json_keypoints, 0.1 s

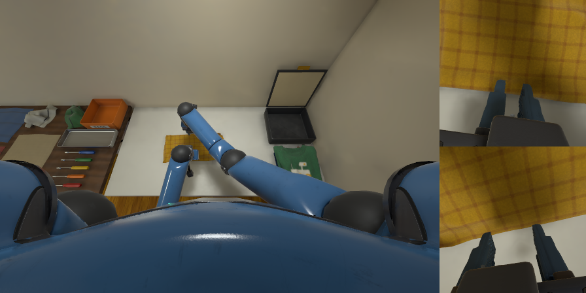R 558 148 68, 13 1 -99, 0 100 1, 50. L 413 146 66, 39 0 -92, -1 -100 0, 21. Base. Head 0 63. Camera 94 -5 796, 45 0 -89, 0 -100 0
{"right": {"points": [543.4, 147.6, 187.1, 558.5, 113.2, 67.9, 558.2, 183.5, 68.3]}, "left": {"points": [366.7, 146.6, 177.2, 412.9, 125.9, 66.5, 413.2, 166.4, 66.5]}, "base": [0.0, 0.0, 0.000], "head": [0.003, 1.098]}

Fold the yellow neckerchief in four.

{"right": {"points": [542.8, 150.6, 187.0, 558.0, 115.6, 67.9, 557.6, 185.9, 67.9]}, "left": {"points": [366.2, 149.5, 176.9, 412.4, 128.3, 66.4, 412.7, 168.8, 66.1]}, "base": [0.0, 1.1, 0.000]}
